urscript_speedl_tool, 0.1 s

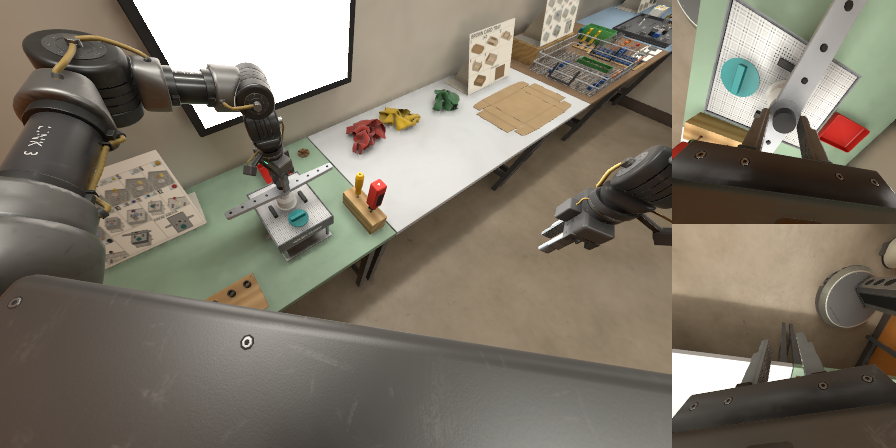R 488 460 234, 0 100 0, -56 0 -83, 35. L -173 537 472, 0 100 0, -75 0 66, 39. Base. Camera 1596, 0 86 52, 100 0 0

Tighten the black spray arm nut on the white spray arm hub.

speedl(in_tool([0.000, 0.000, 0.000, 0.00, 0.00, 0.00]), a=5) # right
rq_move(173) # right
speedl(in_tool([0.001, -0.004, -0.005, -0.06, 0.04, -2.01]), a=5) # left
rq_move(165) # left
set_base([0.000, 0.000, 0.00])
